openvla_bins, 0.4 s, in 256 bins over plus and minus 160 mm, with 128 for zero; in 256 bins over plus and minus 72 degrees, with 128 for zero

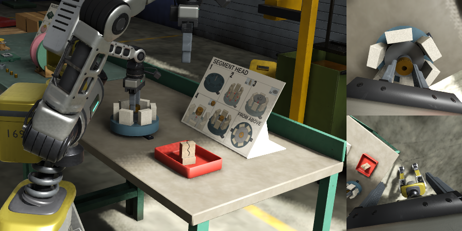R 34 -158 1371, -4 94 34, -5 34 -94, 110. L -151 -35 2154, -4 94 34, -25 32 -91, 41. Base. Camera 798, 4 -94 -34

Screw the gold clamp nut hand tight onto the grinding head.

128 128 128 128 128 128 255 128 128 128 125 204 155 70 128 128 128
